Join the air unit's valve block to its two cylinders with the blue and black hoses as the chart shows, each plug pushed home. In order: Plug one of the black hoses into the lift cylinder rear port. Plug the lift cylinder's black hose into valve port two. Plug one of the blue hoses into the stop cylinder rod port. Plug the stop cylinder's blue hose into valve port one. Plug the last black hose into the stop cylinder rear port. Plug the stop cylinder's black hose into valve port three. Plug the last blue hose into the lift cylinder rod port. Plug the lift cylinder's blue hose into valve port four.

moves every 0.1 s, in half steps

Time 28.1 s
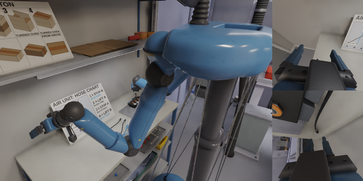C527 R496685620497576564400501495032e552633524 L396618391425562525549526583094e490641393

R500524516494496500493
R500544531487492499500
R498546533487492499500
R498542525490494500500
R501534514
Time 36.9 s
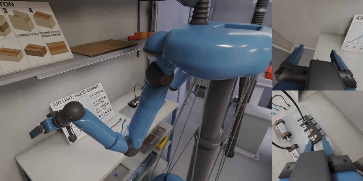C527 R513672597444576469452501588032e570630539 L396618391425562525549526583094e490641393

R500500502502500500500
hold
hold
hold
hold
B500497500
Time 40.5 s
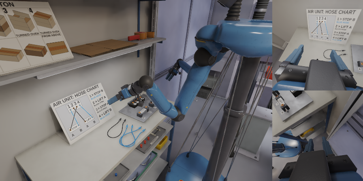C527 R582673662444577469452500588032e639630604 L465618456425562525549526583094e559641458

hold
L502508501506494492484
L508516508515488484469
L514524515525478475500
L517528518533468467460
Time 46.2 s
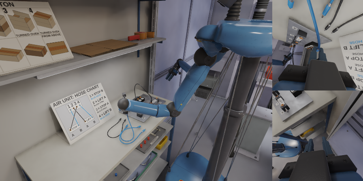C527 R582673662444577470452500588032e639630604 L480669513507568573400500510011e556641469

L469398510
L477396506
L486394503
L497396505499500502500
L508418506492502516500
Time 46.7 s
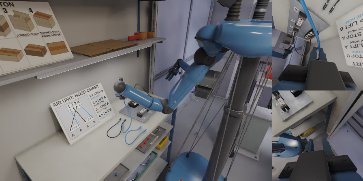C527 R582673662444577470452500588032e639630604 L476641514505569572401497510011e545636470

L516444506481504532500
L520470505473504542500
L518482506471506549500
L516490506470510547500
L516494506473510540500
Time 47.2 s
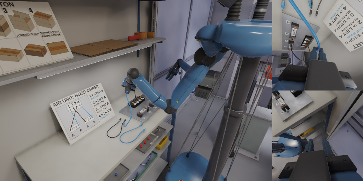C527 R582673662444577470452500588032e639630604 L481634516478582553410462521011e551639474

L511498503481508530500
L507500502486506520500
L504500501
hold
L500500500500500500500
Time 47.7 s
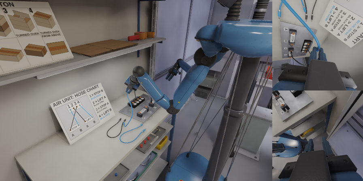C527 R582673662444577470452500588032e639630604 L482634517469583547416453528011e556641476

hold
hold
hold
hold
hold
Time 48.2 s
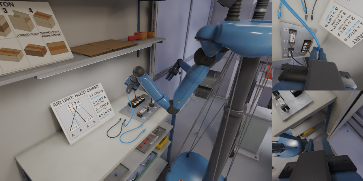C527 R582673662444577470452500588032e639630604 L482634517469583547416453528011e556641476

hold
hold
L510498508495504505500
L523498517489510515500
L533506527482520525500
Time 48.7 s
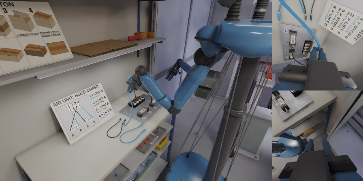C527 R582673662444577470452500588032e639630604 L485634519465583544422448535011e559641477

L539514532473528533500
L542526535470534536500
L544534534470540536500
L546542536469544533500
L547548538470546530500
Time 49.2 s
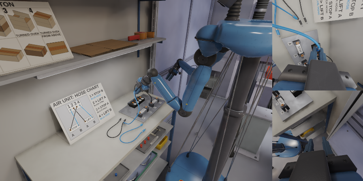C527 R582673662444577470452500588032e639630604 L497643529452580536461444573011e576646476

L547554538470548528500
L547560538469548526500
L547564540467546525500
L547566538466544527500
L546568536464540528500
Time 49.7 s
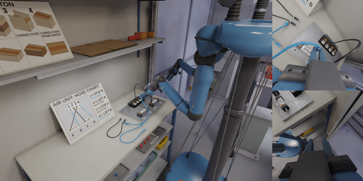C527 R582673662444577470452500588032e639630604 L510661539447578532510468594011e590647467

L543572532462536528500
L538572530462528528500
L533568527467522525500
L526550520481512515500
L516534513493504506500
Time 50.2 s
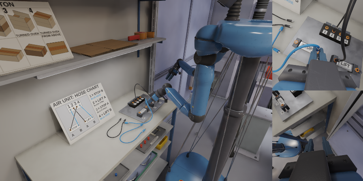C527 R582673662444577470452500588032e639630604 L519678547436573523533500594011e592647462

L507518504
hold
hold
hold
hold
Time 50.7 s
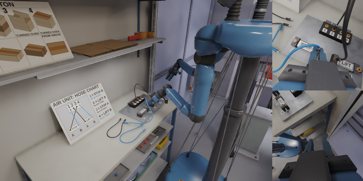C527 R582673662444577470452500588032e639630604 L519679547436574523533500594011e592647462

hold
hold
hold
hold
L500502500
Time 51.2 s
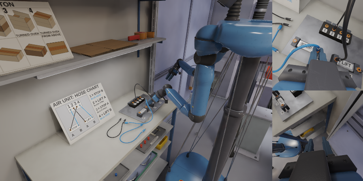C527 R582673662444577470452500588032e639630604 L519679547436574523533500594011e592647462

L500506502
L501510504
L500510502
L500510500
L500510500
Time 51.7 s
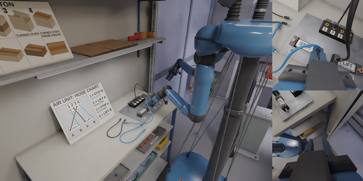C527 R582673662444577470452500588032e639630604 L519682547436573523533500594011e592647462

L500510500
L500512500
L500514498
L500516498
L500516500
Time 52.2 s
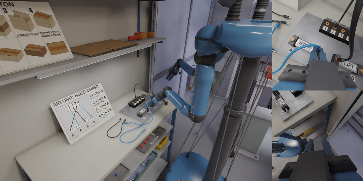C527 R582673662444577470452500588032e639630604 L519684547435573523533499594011e592647462

L500520500
L500524498
L500524498
hold
L500516498
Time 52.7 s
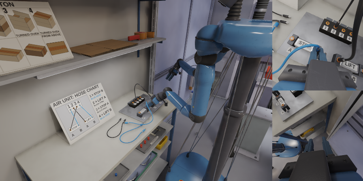C527 R583672662444577470452500588032e639630604 L519685547435572524533499594011e592647462

L500512498
L500506498
L500502498
L500498498
hold
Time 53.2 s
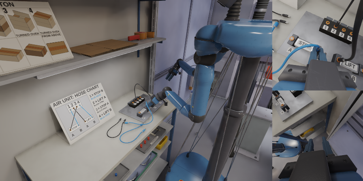C527 R582673662444577469452500588032e639630604 L519685547436573523534499594011e592647462

hold
hold
L500500500500500500514
hold
hold
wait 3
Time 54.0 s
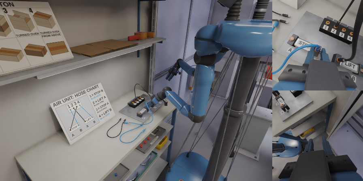C527 R582673662444577470452500588032e639630604 L519685547436574523534499594025e592647462

L501500498
L509496496
L517492494
L531484490500500500504
L542476485500500498507
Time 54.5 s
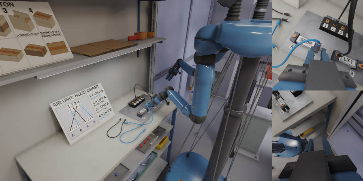C527 R582673662444577469452500588032e639630604 L524682546437574523534499594025e593646459

L551466481499500496500
L553460481497500495500
L536462487497500495500
L515470494
L504482499500500498500
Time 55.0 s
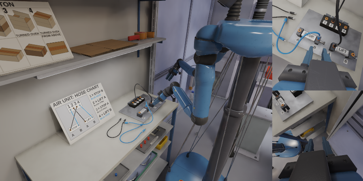C527 R582673662444577470452500588032e639630604 L534673542439576522534500594032e593646455

L500494500500500498500
hold
L500500500
L502496500
L505480497498502500500
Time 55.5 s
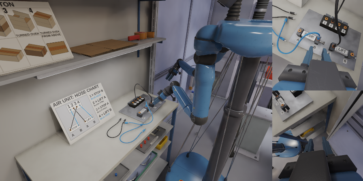C527 R582673662444577470452500588032e639630604 L534672542440577522534500594032e593646455

L510466489494510500500
L514466482484528502500
L516474475472548503500
L513480470467556506500
L506488467467558508500
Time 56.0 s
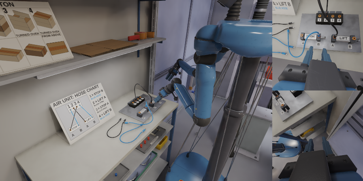C527 R582673662444577469452500588032e639630604 L537664536446580526565520573032e595645451

L498492468468558510500
L492494469466556513500
L488498468465556515500
L482500468465556515500
L475502467465556517500
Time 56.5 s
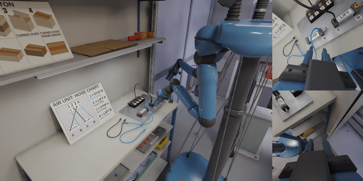C527 R582673662444577469452500588032e639630604 L534664527451582528587546519032e601643447

L469502467463554517500
L465502468461554518500
L461504468461554518500
L457504469461552518500
L455506470461552516500
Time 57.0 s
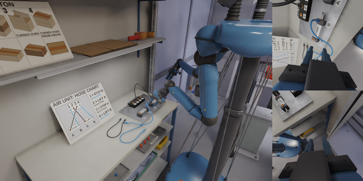C527 R582673662444577470452500588032e639630604 L523665518450583523572555458032e606644451

L451508471458552515500
L446510472458554515500
L442512473460554512500
L440514474459552510500
L436516475459552508500
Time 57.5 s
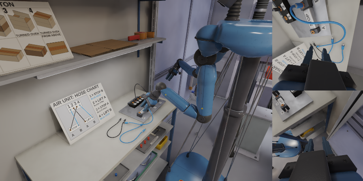C527 R582673662444577470452500588032e639630604 L508669511451585516532535412032e601646460

L432520476458554506500
L429526479458556504500
L427532481461554501500
L433542486469544500500
L442550490479530499500
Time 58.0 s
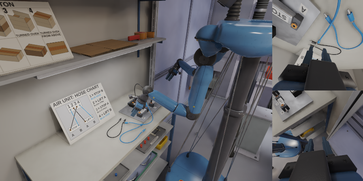C527 R582673662444577470452500588032e639630604 L488678506455589509487503401032e587647469

L463546493490516500500
L485534498496506501500
L496518501
hold
hold
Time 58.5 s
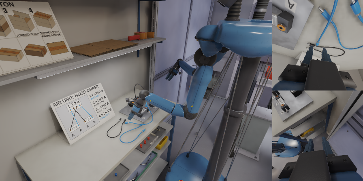C527 R582673662444577470452500588032e639630604 L485684505455589508482500402032e583647471

hold
L484522502500500502493
L467542506500502502500
L465544507500502502500
L472538505500502502504
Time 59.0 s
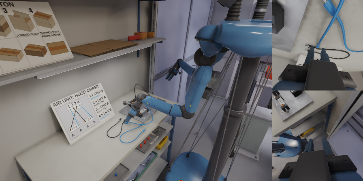C527 R582673662444577470452500588032e639630604 L478693507454589509481500402025e580646472

L486532501500502502500
L496524499
hold
L502502500
hold
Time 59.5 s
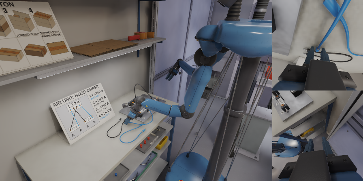C527 R582673662444577470452500588032e639630604 L477697507454588509480500402025e579646472

L500500500500500500475
hold
hold
hold
hold
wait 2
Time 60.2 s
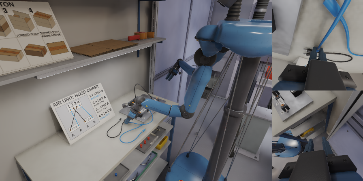C527 R582673662444577470452500588032e639630604 L477697507454588509480500402011e579646472

hold
L506478500
L511456503504498499500
L511440518518488489500
L509430535532476478500
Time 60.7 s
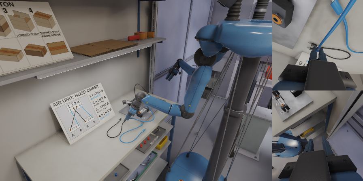C527 R582673662444577470452500588032e639630604 L479687509458589515487510401011e579646472

L504436550538466472500
L503450563540462469500
L503460571539460467500
L504468575536460464500
L507478579533462461500
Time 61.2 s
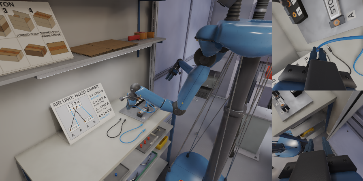C527 R582673662444577470452500588032e639630604 L480675528477591535531541414011e567644477

L509484578531464457500
L511490578528466454500
L511496576525468452500
L514500573524470449500
L517502568523474445500
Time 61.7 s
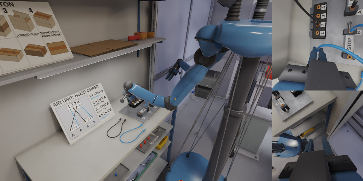C527 R582673662444577470452500588032e639630604 L484674549505585553572534440011e554639484

L518504564521480443500
L519508559518484442500
L517510551515486447500
L517510541513490453500
L514516530509494471500
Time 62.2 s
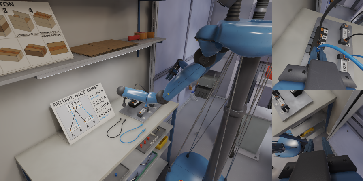C527 R582673662444577470452500588032e639630604 L489676563535566567588501453011e542631490

L509520520503498489500
L505512511
hold
hold
hold
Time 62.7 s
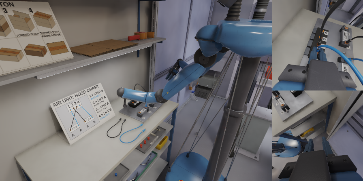C527 R582673662444577470452500588032e639630604 L490679566536565567589499454011e540629492

hold
hold
hold
L500502500
L500504500
L500508500
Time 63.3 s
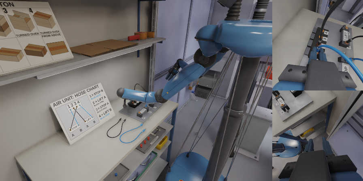C527 R582673662444577470452500588032e639630604 L490679566536565567589499454011e540629492

L500510500
L500510500
L500510500
L502512500
L502514500
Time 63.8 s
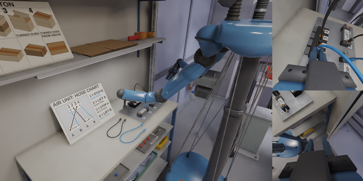C527 R582672662444577470452500588032e639630604 L490681566536564568589500453011e539628492

L502518500
L502524500
L502528500
L502534500
L499504502498500500500
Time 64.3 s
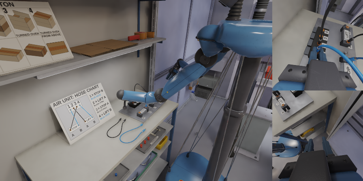C527 R583672662443577470452500588032e639630604 L490681565536562570588501453011e538627492

L499504502494500501500
hold
hold
L500504500
hold
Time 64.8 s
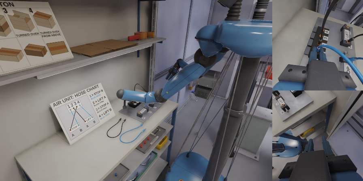C527 R582672662444577470452500588032e639630604 L489681566536564568588500453011e539628492

L502504500498498499500
L502500500
L504496499498500500500
hold
hold
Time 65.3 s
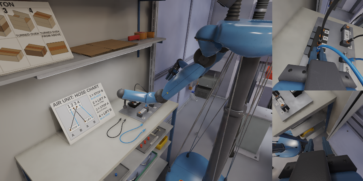C527 R582673662444577469452500588032e639630604 L490681566535565568589500454011e540629492

L500498500
hold
hold
hold
L500502500
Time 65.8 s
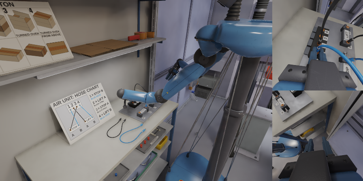C527 R582673662444577470452500588032e639630604 L490681566536565568589500454011e540629492

L500504500
L502506500
L502506500
L502508500
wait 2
L500508500
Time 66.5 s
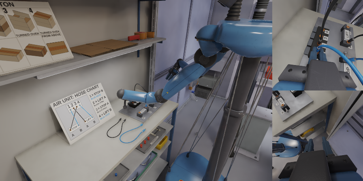C527 R582673662444577470452500588032e639630604 L490681566535564568589500454011e540629492

hold
L502508501
L504508501
L504508499
hold
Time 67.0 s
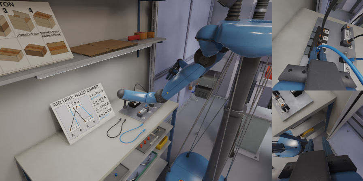C527 R582673662444577470452500588032e639630604 L490681566535564568589500454011e540629492

L501508498
hold
hold
L500506498
L498508499
L498508500
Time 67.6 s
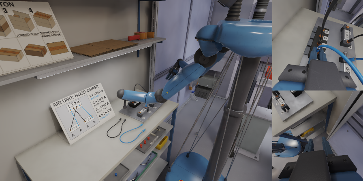C527 R582673662444577470452500588032e639630604 L490681566536564568589500454011e539628492

L499508502
hold
L500506502
L501506504
L501508506
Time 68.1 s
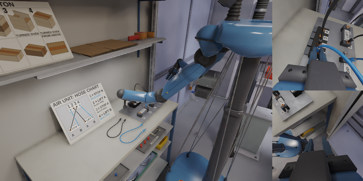C527 R582672662444577470452500588032e639630604 L490681566536564568589499454011e539628492

L503508503
L505506503
L507506502
hold
L508508500
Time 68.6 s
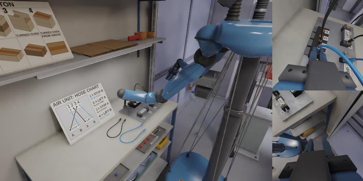C527 R582673662444577470452500588032e639630604 L490681566535564568589500454011e540629492

L508508498
L507508496
L505508495
L502508493
L502508493
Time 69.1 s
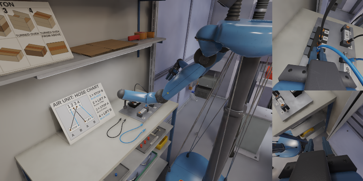C527 R582673662444577470452500588032e639630604 L490681566535564569589501454011e540629491

L500508492
L496508493
L495508495
L495508497
L496506499
